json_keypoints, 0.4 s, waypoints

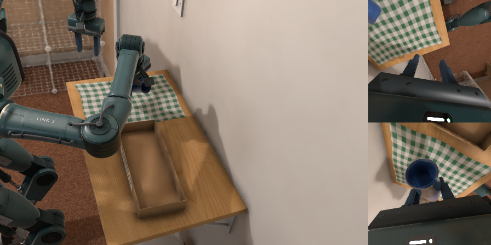R 491 -56 117, 15 31 -94, -82 -50 -29, 44. L 378 140 148, 0 0 -100, -83 56 0, 51. Base. Camera 219 -1007 879, 33 66 -67, 93 -35 11
{"right": {"points": [473.5, -93.0, 229.5, 517.0, -40.5, 125.7, 465.0, -72.1, 107.4]}, "left": {"points": [378.8, 139.8, 268.1, 348.9, 160.1, 148.2, 408.1, 120.4, 147.9]}, "base": [0.0, 0.0, 0.000]}

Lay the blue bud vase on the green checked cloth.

{"right": {"points": [457.1, -60.8, 182.3, 484.3, 3.6, 81.6, 437.3, -10.1, 72.5]}, "left": {"points": [360.9, 165.9, 244.1, 331.2, 176.5, 124.2, 390.0, 155.9, 124.0]}}
